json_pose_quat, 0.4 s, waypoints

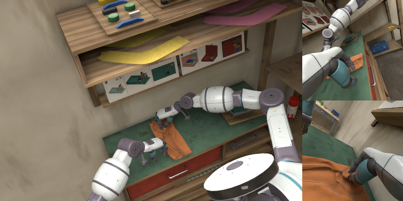R 900 -33 887, 18 21 -96, 43 86 27, 0, tips 21 46 153, 31 62 155, 4 58 153. L 684 86 917, 6 -18 -98, -26 95 -19, 28, tips 21 -34 153, 30 -82 154, 6 -82 154. Base. Camera -249 397 2185, 71 -24 -66, -43 -89 -14
{"right": {"position": [0.900, -0.033, 0.887], "rotation": [0.065, 0.232, 0.963, 0.124], "gripper": 0.000, "thumb": [0.021, 0.046, 0.153], "index": [0.031, 0.062, 0.155], "middle": [0.004, 0.058, 0.153]}, "left": {"position": [0.684, 0.086, 0.917], "rotation": [0.018, -0.134, 0.987, -0.092], "gripper": 0.028, "thumb": [0.021, -0.034, 0.153], "index": [0.030, -0.082, 0.154], "middle": [0.006, -0.082, 0.154]}, "base": [0.000, 0.000, 0.000]}

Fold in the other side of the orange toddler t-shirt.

{"right": {"position": [0.904, -0.036, 0.881], "rotation": [0.070, 0.227, 0.962, 0.135], "thumb": [0.026, 0.082, 0.137], "index": [0.028, 0.038, 0.143], "middle": [0.007, 0.049, 0.148]}, "left": {"rotation": [0.018, -0.136, 0.987, -0.087], "thumb": [0.022, -0.033, 0.153]}}
